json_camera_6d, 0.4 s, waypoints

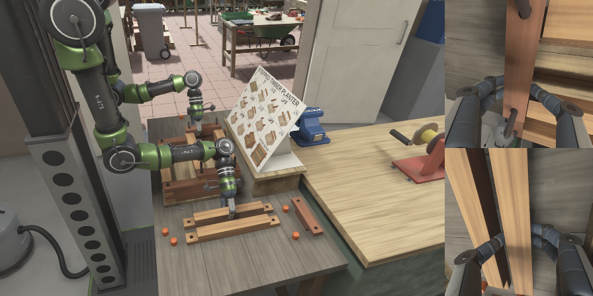R 24 237 999, 4 92 40, -24 -38 90, 32, tips 0 -24 144, 12 25 146, -12 25 146. L -118 -87 1264, -6 66 75, 25 73 -63, 32, tips 0 24 144, 12 -25 146, -12 -25 146. Base. Camera 1626, 1 -81 -59
{"right": {"position": [0.024, 0.237, 0.999], "rotation": [-0.970, 0.135, -0.203, -0.240, -0.376, 0.895], "gripper": 0.032, "thumb": [0.000, -0.024, 0.144], "index": [0.012, 0.025, 0.146], "middle": [-0.012, 0.025, 0.146]}, "left": {"position": [-0.118, -0.087, 1.264], "rotation": [0.965, -0.151, 0.213, 0.254, 0.734, -0.630], "gripper": 0.032, "thumb": [0.000, 0.024, 0.144], "index": [0.012, -0.025, 0.146], "middle": [-0.012, -0.025, 0.146]}, "base": [0.000, 0.000, 0.000]}

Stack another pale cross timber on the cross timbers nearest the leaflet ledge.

{"right": {"position": [0.024, 0.237, 0.999], "rotation": [-0.970, 0.134, -0.203, -0.240, -0.375, 0.896], "gripper": 0.018, "thumb": [0.000, 0.007, 0.129], "index": [0.012, -0.002, 0.135], "middle": [-0.012, -0.003, 0.135]}, "left": {"position": [-0.118, -0.075, 1.273], "rotation": [0.965, -0.152, 0.212, 0.254, 0.733, -0.631], "gripper": 0.018, "thumb": [0.000, -0.007, 0.130], "index": [0.012, 0.003, 0.135], "middle": [-0.012, 0.002, 0.136]}, "base": [0.000, 0.000, 0.000]}
